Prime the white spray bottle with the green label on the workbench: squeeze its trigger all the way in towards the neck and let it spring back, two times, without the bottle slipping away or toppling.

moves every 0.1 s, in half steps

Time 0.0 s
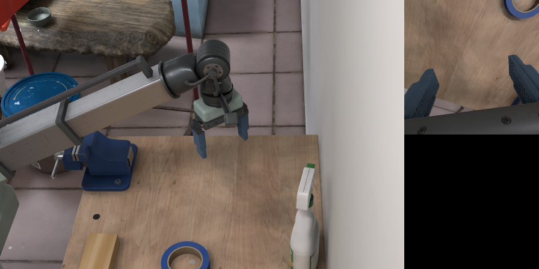C543 R488760521501600497412500453094e465713523

R500500500500500500484
R503500495499496496500
R510498488497492490500
R517494479493486483500
R524492472491480477500
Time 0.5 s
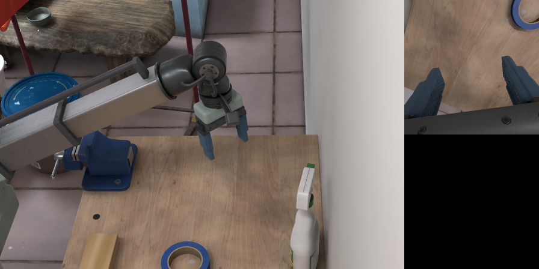C543 R491759518510599494416505447078e463713522

R526490468488476473500
R528490468486476472500
R528490468484476472500
R528488468484476474500
R526488468482476474500
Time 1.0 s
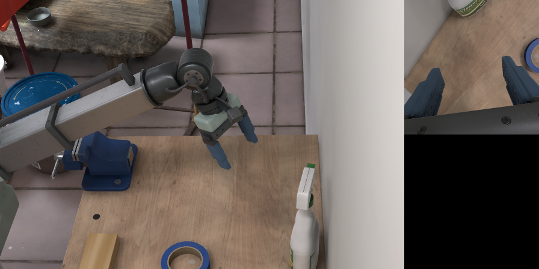C543 R498757509535593487432515428078e456714518

R526488468482478472500
R526488468480478473500
R528486468480480475500
R528488468478480475500
R528488470476480475500
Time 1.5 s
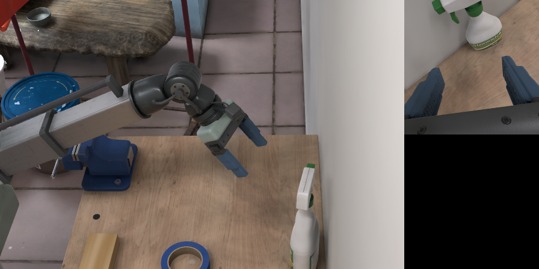C543 R504754501556581480449514415078e449718514

R528490470476480475500
R528490470476482477500
R526492472477486479500
R525494478479488481500
R518496483484490484500
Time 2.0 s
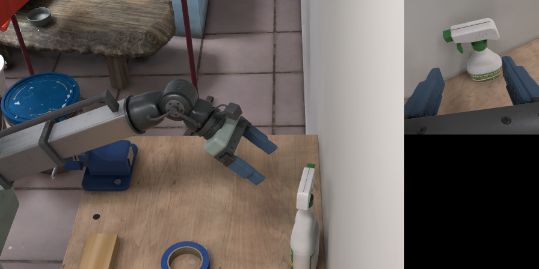C543 R512751494574562474465503406078e446725511

R512496488488492488500
R507498493493496493500
R504500497
hold
hold
R500504500
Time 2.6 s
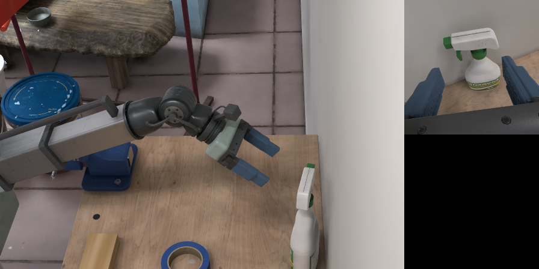C543 R513751492578557474468500405078e445727510

R504520499500500498500
R508540497499500494500
R514558496497498492500
R518566495497498492500
R527566492497498492500
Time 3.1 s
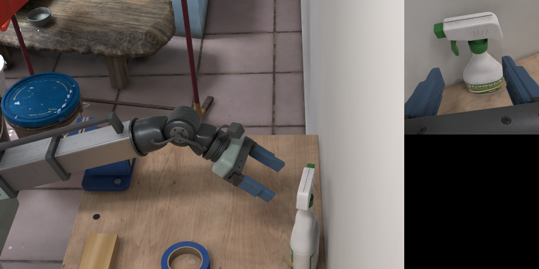C543 R516762492580553473469500405078e446739509

R535560489497500490500
R540542486497500490500
R543526488499498492500
R541512488
R537504488
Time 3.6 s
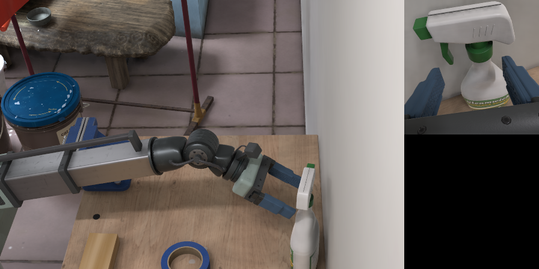C543 R527772488584547473470500405078e454751506

R531500489
R527500492
R519500495
R512500496
R506500497
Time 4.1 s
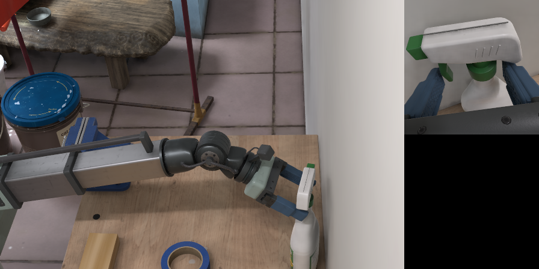C543 R532772486584547473470500405078e460751505

hold
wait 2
R500500500500500500460
R500500500500500500460
R500500500500500500460
R500500500500500500460
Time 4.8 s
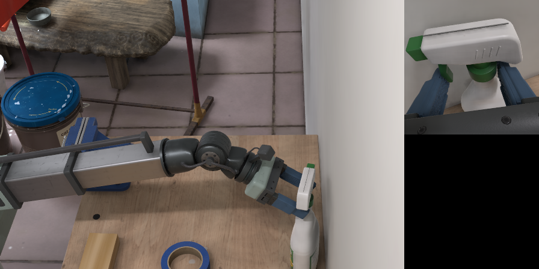C543 R533772486584547473470500405063e460751504

R500500500500500500465
hold
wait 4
R500500502500500500527
hold
hold
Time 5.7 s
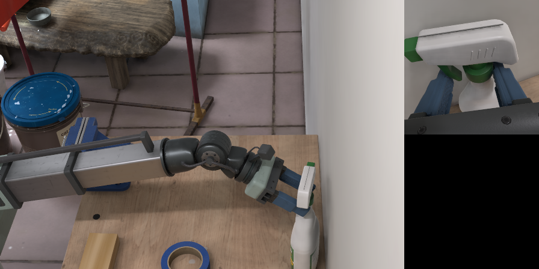C543 R533772486584547473470499405053e460751505

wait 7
R500500500500500500460
R500500500500500500460
R500500500500500500460
hold
hold
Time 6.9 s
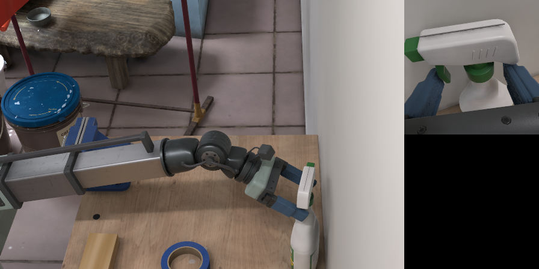C543 R533772486584547473470500405080e460751505

hold
hold
R500500500500500500460
hold
hold
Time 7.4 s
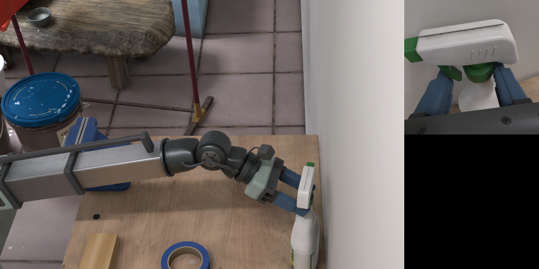C543 R532772486584547473470499405053e460751505

R500500502502500500500
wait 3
R500500500502500500531
hold
hold
R500500500
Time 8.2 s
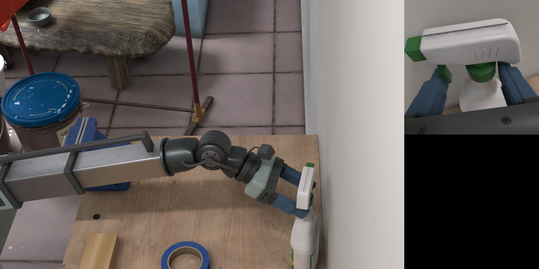C543 R533772486584547473469500405072e460751505

hold
hold
hold
hold
R493502507
R482504515
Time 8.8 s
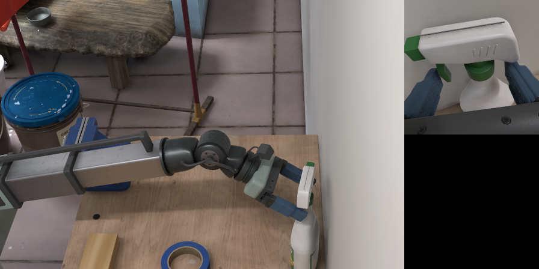C543 R532772487584547473469500405084e460751505

R466504517
R452500517
R438490519501500504500
R428476521503500508500
R432454520503500510500
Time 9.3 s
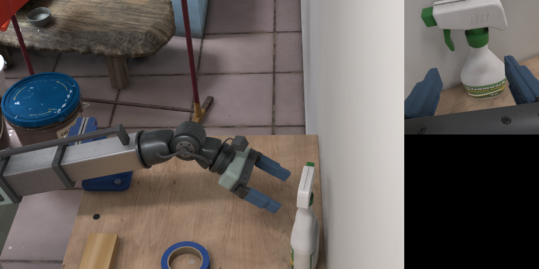C543 R517769492582550474469500405084e447748509

R440436519504500512500
R458432514504500512500
R469438511501500510500
R483456507501500506500
R490472503
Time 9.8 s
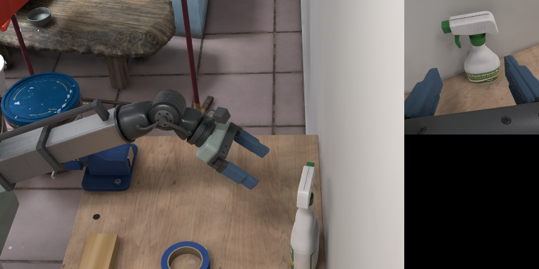C543 R508755495578557475469500405084e440731512

R496486501
R498496500500500502500
hold
hold
hold
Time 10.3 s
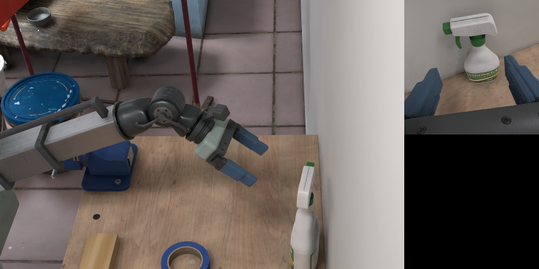C543 R507753495578558475469500405084e440729512

hold
hold
hold
hold
hold
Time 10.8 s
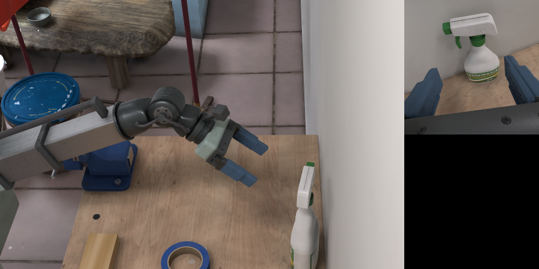C543 R507753495578558475469500405084e440729512

done
